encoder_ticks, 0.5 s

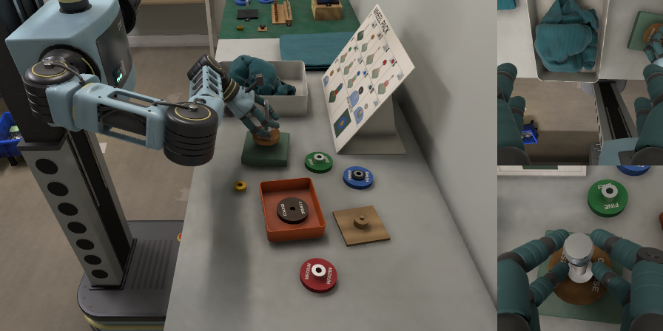R joints 82 23 -99 118 -147 90 10, 482 -16 98, 71 -1 -71, -1 -100 0, 18, tips 19 -17 131, 19 17 131, -19 19 131, -19 -18 131. L joints 147 33 -127 75 -47 103 -59, 479 233 397, 0 0 -100, 0 -100 0, 112, tips 19 66 131, 19 -66 131, -19 -66 131, -19 66 131. Torso joints 650. Base. Camera 456 -877 716, -3 75 -66, 100 1 -3
2981,2310,923,3394,376,3073,2160,18,19,-17,131,19,17,131,-19,19,131,-19,-18,131,3724,2423,603,2901,1518,3217,1380,112,19,66,131,19,-66,131,-19,-66,131,-19,66,131,650,0,0,2048

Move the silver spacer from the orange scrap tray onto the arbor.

2981,2310,923,3395,376,3074,2161,36,19,-26,131,19,26,131,-19,13,126,-19,-12,126,3724,2423,603,2902,1518,3217,1381,112,19,66,131,19,-66,131,-19,-66,131,-19,66,131,650,0,0,2048
